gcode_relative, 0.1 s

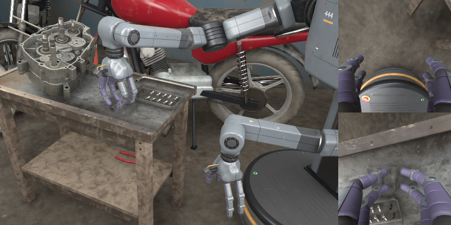R 773 -273 679, 0 0 -100, 56 -83 1, 30, tips 22 -25 176, 22 24 176, -22 25 176, -22 -24 176. L 452 5 375, 0 0 -100, 0 -100 0, 151, tips 22 88 176, 22 -88 176, -22 -88 176, -22 88 176. Camera 943 741 1248, -29 -80 -52, -94 33 2

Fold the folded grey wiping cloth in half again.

T1 G91 G1 X0.0 Y0.0 Z0.0 A0.0 B0.0 C0.0 S22.1
T1 M100 (thumb) 0.0 1.1 0.0
T1 M100 (index) 0.0 -1.5 -0.2
T1 M100 (middle) 0.0 -1.8 0.0
T1 M100 (ring) 0.0 1.6 -0.1
